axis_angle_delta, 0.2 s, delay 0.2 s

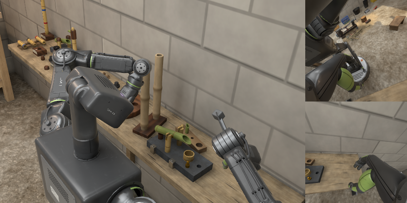R 419 -203 282, 16 37 -92, 91 -41 -1, 51, tips 15 14 125, 24 79 125, 6 80 125, -10 40 66, -21 39 60. L 331 297 223, 11 12 -99, 99 8 12, 51, tips 15 -14 124, 23 -79 126, 6 -79 126, -9 -40 66, -21 -39 59. Base. Camera -275 -602 971, 55 64 -53, 77 -63 4

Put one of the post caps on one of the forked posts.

right position: 0.0 0.1 0.0; rotation: -0.94 0.34 -0.10 0.1; gripper: 5.1; thumb: 0.0 0.0 0.0; index: 0.0 0.1 0.0; ring: 0.0 0.0 0.0; little: 0.0 0.0 -0.1
left position: 0.0 0.1 0.0; gripper: 5.1; thumb: 0.0 0.0 0.0; index: 0.0 -0.1 0.0; middle: 0.0 0.0 0.0; ring: 0.0 0.0 0.0; little: 0.0 0.0 -0.1
base: 0.0 8.6 0.3
